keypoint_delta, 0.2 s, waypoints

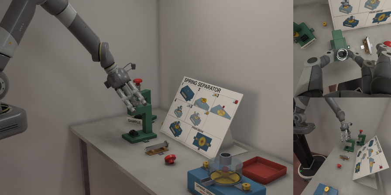R -78 520 1790, 48 87 11, 27 -3 -96, 24, tips 0 -25 176, 30 107 170, 0 22 178, -30 107 170. Base. Camera 1528, -1 27 96, 100 3 0

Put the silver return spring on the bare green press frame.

R498503498510496489501497518t500504499i500498501m500493498r500498501
